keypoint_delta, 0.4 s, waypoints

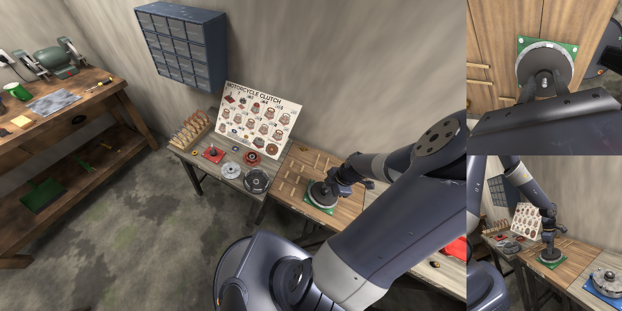R 414 654 270, -1 100 0, -10 0 -100, 35. Base. Camera 715, 0 81 58, 100 0 0

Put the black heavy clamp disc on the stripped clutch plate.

R500500500501500510499500488 B500500500
